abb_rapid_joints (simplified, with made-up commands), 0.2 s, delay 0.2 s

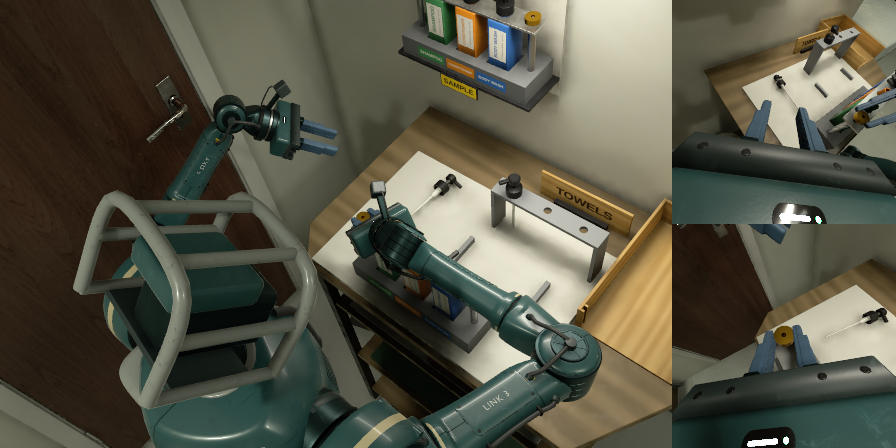R joints 79 19 -89 109 -125 40 31, 421 150 188, 27 77 -57, 94 -33 0, 25. L joints 21 50 5 107 -96 77 -27, 507 308 230, 57 -59 -58, -72 -70 1, 36. Torso joints 406. Base. Camera -20 -464 1203, 32 51 -80, 66 -72 -20
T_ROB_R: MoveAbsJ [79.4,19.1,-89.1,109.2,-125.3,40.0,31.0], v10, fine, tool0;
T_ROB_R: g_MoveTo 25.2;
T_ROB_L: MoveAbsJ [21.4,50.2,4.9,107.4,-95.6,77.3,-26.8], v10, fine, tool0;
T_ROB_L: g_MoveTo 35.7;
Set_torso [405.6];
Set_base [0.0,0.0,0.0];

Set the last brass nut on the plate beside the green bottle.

T_ROB_R: MoveAbsJ [78.9,19.0,-89.3,109.0,-125.8,39.8,30.9], v20, fine, tool0;
T_ROB_R: g_MoveTo 17.4;
Set_base [0.0,0.2,0.0];
